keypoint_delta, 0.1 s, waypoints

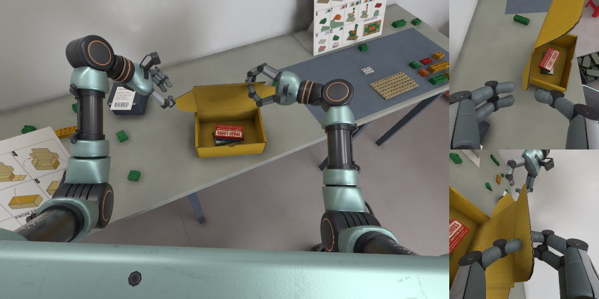R 66 454 481, -88 21 43, -3 -92 39, 2, tips 0 -12 130, 12 11 132, -12 4 129. L -162 493 477, 51 80 31, 39 11 -91, 28, tips 0 24 129, 12 -22 131, -12 -22 130. Base. Head 2 60. Camera 707, 0 87 50, 100 0 0

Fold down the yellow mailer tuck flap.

R500537485501460519501466505t500508495i500488494m500496498 L500500500502500496498500504t500501500i500500500m500499500 B500500500 E498500
